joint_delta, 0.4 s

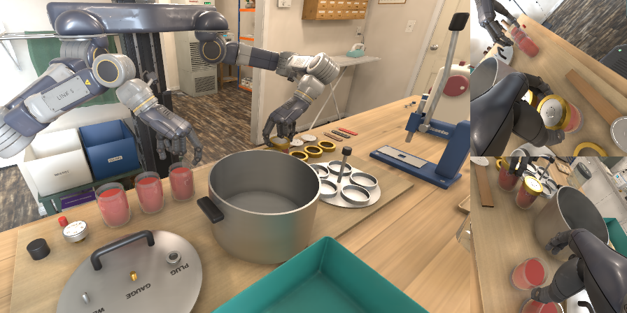R joints 49 68 -72 115 68 -79 13, 437 -95 134, -1 0 -100, 70 71 -1, 72, tips 16 4 125, 24 90 125, 6 90 125, -10 40 66, -21 39 59. L joints 56 79 -81 81 113 -88 -75, 464 222 103, 0 1 -100, 16 99 1, 60, tips 15 -8 125, 24 -83 125, 6 -83 125, -10 -43 56, -22 -42 51. Torso joints 590. Base. Camera 966 -280 450, -72 48 -50, 55 83 0

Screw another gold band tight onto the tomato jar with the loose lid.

R500500500501500500500499t500500500i500500500m500500500r500500500l500500500 L498509510503505493513509t500504500i500495500m500494500r500502503l501502502 B500500500
